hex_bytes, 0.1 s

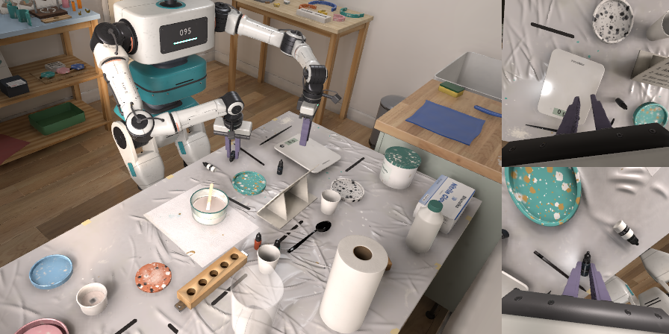R 0 887 1257, 4 97 25, -99 0 16, 19. L 258 806 1262, 0 100 0, -33 0 -94, 26. Base. Camera 903, 5 60 80, 100 -8 0

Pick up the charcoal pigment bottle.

7EC7FF77B7FE7F97D3E717B786078F7B17D5855CB6800800800
